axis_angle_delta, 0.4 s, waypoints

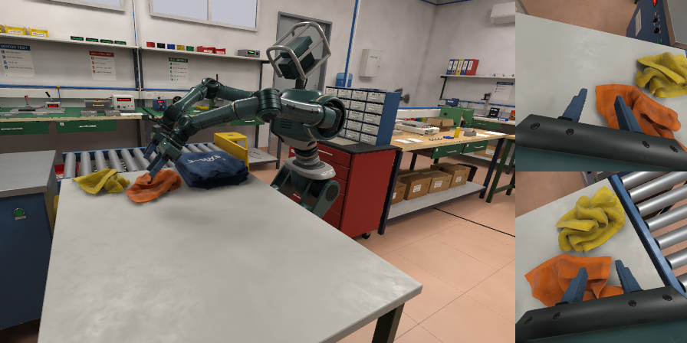R 675 -181 919, 54 -11 -84, -17 -98 1, 51. L 699 53 923, 64 -3 -76, -5 -100 0, 50. Base. Camera 871 1061 1274, -49 -81 -33, -86 50 6

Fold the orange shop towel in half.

right position: 2.3 0.3 -4.7; rotation: -0.13 -0.70 -0.70 6.0; gripper: 4.8
left position: 3.1 -1.9 -4.9; rotation: -0.15 -0.97 -0.20 4.2; gripper: 4.7
base: 0.0 0.0 0.0
